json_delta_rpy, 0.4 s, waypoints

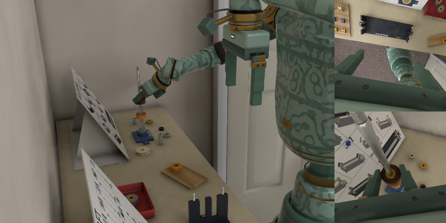R 527 -430 169, 52 -57 -64, -74 -67 0, 40. L 420 278 419, 1 -1 -100, 1 -100 1, 110. Base. Camera 722 959 671, -20 -91 -37, -97 23 -4

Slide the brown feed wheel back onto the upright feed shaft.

{"right": {"position": {"x": 0.9, "y": 0.7, "z": -15.2}, "rotation": {"roll": 0.1, "pitch": 0.1, "yaw": 0.1}, "grip": 0.29}, "left": {"position": {"x": 0.4, "y": 0.2, "z": -0.2}}, "base": {"forward": 0.2, "left": 0.2, "turn_left": 0.0}}
